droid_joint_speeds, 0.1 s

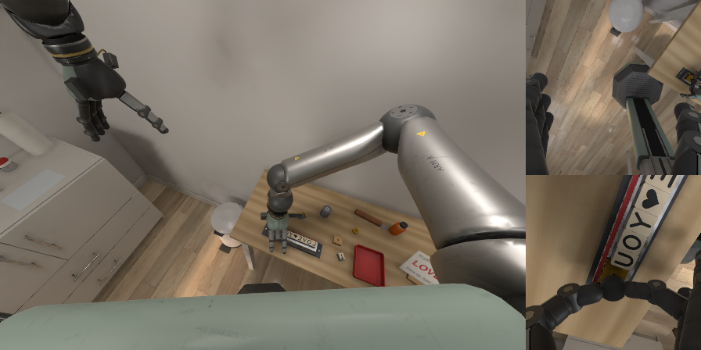R joints 88 17 -120 113 -62 -13 3, 385 -64 52, 0 -1 -100, -100 -1 0, 18, tips 0 -19 129, 23 87 141, 0 17 130, -23 78 145. L joints -26 142 42 104 -79 44 -131, 489 301 464, 0 0 -100, 0 -100 0, 126, tips 0 76 145, 23 -74 147, 0 -74 147, -23 -74 147. Torso joints 830. Base. Camera 130 -2 729, 61 -3 -79, -4 -100 0

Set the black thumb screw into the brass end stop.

[-0.05, -0.02, -0.02, -0.07, 0.03, -0.03, -0.05, 0.97, 0.000, 0.000, 0.000, 0.000, 0.000, 0.000, 0.000, 0.000, 0.000, 0.000, 0.000, 0.000, 0.00, 0.00, 0.00, 0.00, 0.00, 0.00, 0.00, 0.00, 0.000, 0.000, 0.000, 0.000, 0.000, 0.000, 0.000, 0.000, 0.000, 0.000, 0.000, 0.000, 0.000, 0.000, 0.000, 0.00]
